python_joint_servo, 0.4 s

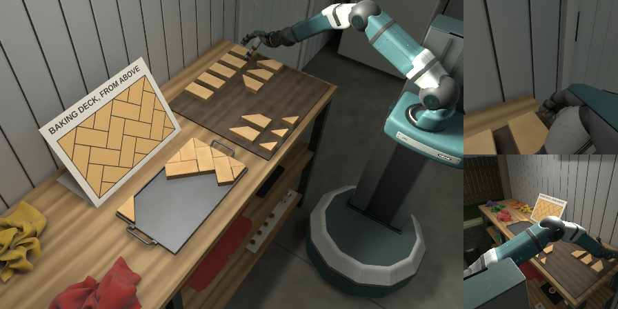R joints 99 61 72 -9 55, -33 -784 44, 41 -54 -74, -77 -64 5, 83, tips 16 -2 125, 21 95 126, 4 96 126. Torso joints 639. Base. Camera 1270 17 1114, -55 -36 -76, -57 82 3
arm.servo_j([1.735, 1.060, 1.260, -0.156, 0.954])
arm.gripper.move(0.083)
arm.move_thumb(0.016, -0.002, 0.125)
arm.move_index(0.021, 0.095, 0.126)
arm.move_middle(0.004, 0.096, 0.126)
torso.move(0.639)
base.move(0.000, 0.000, 0.000)

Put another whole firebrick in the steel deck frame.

arm.servo_j([1.736, 1.111, 1.109, 0.075, 0.743])
arm.move_thumb(0.015, -0.002, 0.125)
arm.move_middle(0.004, 0.095, 0.126)
